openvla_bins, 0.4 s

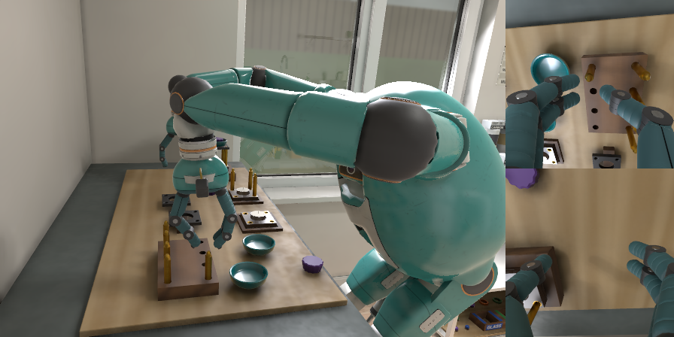R -231 -24 1177, -4 96 28, -97 3 -24, 86, tips 0 -52 146, 12 51 147, -12 51 147. L -80 119 630, 5 96 29, -99 8 -10, 22, tips 0 20 146, 12 -19 147, -12 -19 147. Base. Camera 407, 5 -96 -28

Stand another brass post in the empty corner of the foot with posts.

128 128 128 128 128 128 175 128 128 128 128 128 128 128 128 128 129 134 130 127 129 127 43 128 128 128 128 128 128 128 128 128 128 128 128
